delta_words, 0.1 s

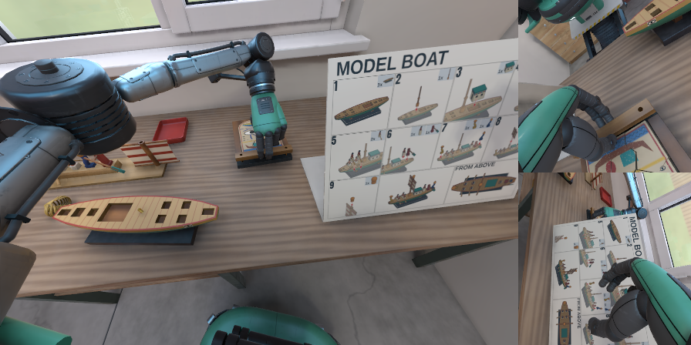R 385 119 129, 17 94 31, -86 -2 51, 49, tips 15 15 124, 24 78 125, 6 79 125, -10 41 66, -22 39 59. L -8 321 338, 1 100 -1, -17 1 99, 15, tips 15 -31 124, 23 -61 125, 6 -61 125, -10 -43 56, -22 -42 51. Base. Camera 365, -5 77 63, 100 6 0

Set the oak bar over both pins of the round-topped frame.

R right 0t500500500i500500500l501500499 L up 1 tipaway 0 close 15t501493498i500503499m500504498r500501500l500500500 B500500500
